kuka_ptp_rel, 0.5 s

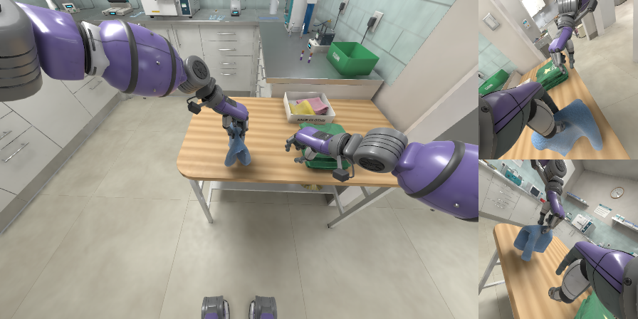R joints 66 69 -59 122 48 -33 25, 492 -173 921, 25 18 -95, 77 56 31, 16, tips 15 25 124, 15 68 126, 6 44 74, -10 40 66. L joints 131 20 -130 77 -27 37 116, 559 9 938, 0 -1 -100, -13 99 -1, 0, tips 15 -37 123, 16 -60 125, 7 -45 63, -10 -43 56. Torso joints 435. Base. Head 0 52. Camera 160 0 1311, 62 0 -78, 0 -100 0

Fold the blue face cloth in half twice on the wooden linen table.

R: GRIP(16.7)
L: PTP_REL {A1 1.08, A2 1.61, A3 -0.99, A4 3.03, A5 0.43, A6 -4.78, A7 2.89}
L: SET_thumb({thumb_x -0.1, thumb_y -1.4, thumb_z 0.0})
L: SET_index({index_x 1.0, index_y 2.3, index_z -0.8})
